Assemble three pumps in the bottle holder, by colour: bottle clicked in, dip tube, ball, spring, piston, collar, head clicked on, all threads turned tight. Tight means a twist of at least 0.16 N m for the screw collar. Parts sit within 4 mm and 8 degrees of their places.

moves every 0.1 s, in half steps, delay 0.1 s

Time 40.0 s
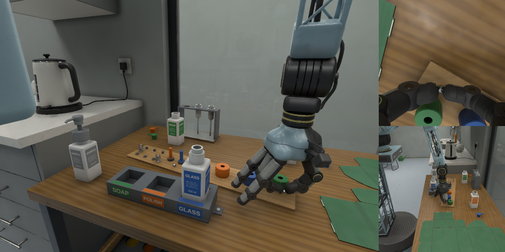C519 R558576348500600501400500500005t500483658i530608670m500511660r470609669e538399315

R459388497
R455380498
R453380498
R445388497
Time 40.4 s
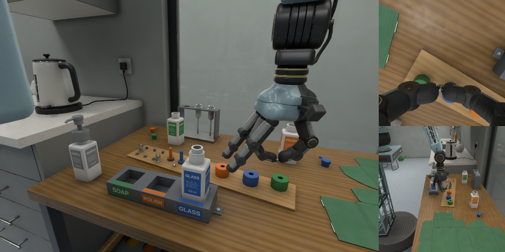C519 R550553348501600501400501500005t500483658i530609670m500511660r470608670e527380307

R433400497e424422460
R409430496498500502500
R387464497
R374496497
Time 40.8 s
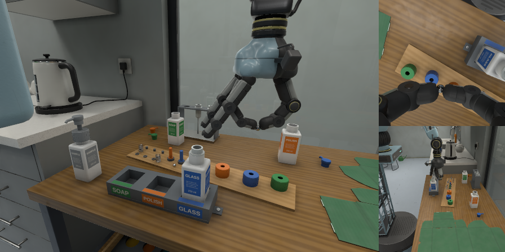C519 R534535347500600501400500500005t500483658i530609670m500511660r470608670e512363299

R376516497
R389528497
R409534496
R443538498
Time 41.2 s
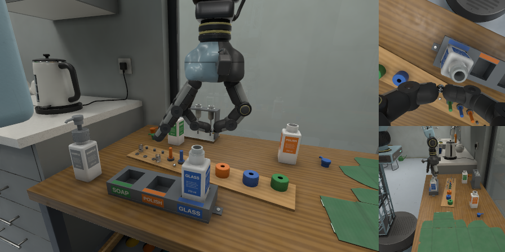C519 R510538346500600500400500500005t500483658i530609670m500511660r470608670e498360307

R473538498
R492524499
hold
hold
